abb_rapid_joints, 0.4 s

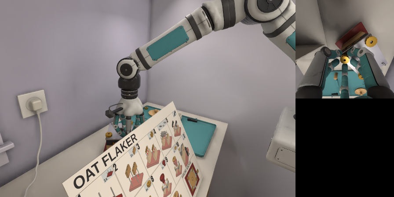R joints -34 44 80 0 56 80, 578 359 907, -1 0 -100, 70 -72 -1, 32, tips 0 -24 147, 23 -8 147, 14 19 147, -14 20 147, -22 -7 146. Torso joints 661. Base. Camera 166 722 1259, 62 -70 -36, -73 -68 4
MoveAbsJ [-34.5,44.0,80.1,0.4,56.3,80.1], vmax, fine, tool0;
g_MoveTo 32.4;
Set_thumb [0.0,-24.2,146.8];
Set_index [23.1,-7.6,146.6];
Set_middle [14.0,19.4,146.9];
Set_ring [-14.2,19.8,146.7];
Set_little [-22.5,-7.1,146.4];
Set_torso [660.8];
Set_base [0.0,0.0,0.0];

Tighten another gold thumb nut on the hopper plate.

MoveAbsJ [-34.6,43.9,80.4,0.1,56.0,31.4], vmax, fine, tool0;
g_MoveTo 32.5;
Set_thumb [0.0,-24.3,146.8];
Set_index [23.1,-6.8,146.0];
Set_middle [14.0,19.5,146.8];
Set_ring [-14.4,19.9,146.7];
Set_little [-23.2,-7.7,146.4];
